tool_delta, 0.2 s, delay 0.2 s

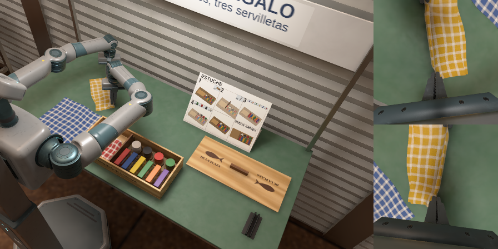R -324 1366 1283, -13 99 -3, 95 14 26, 2. L -382 1367 1497, -13 99 -5, -95 -14 -27, 2. Base. Camera 1390, 6 77 64, 100 -8 0

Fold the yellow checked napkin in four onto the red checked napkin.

R499506501500499500501 L499495501500499500501
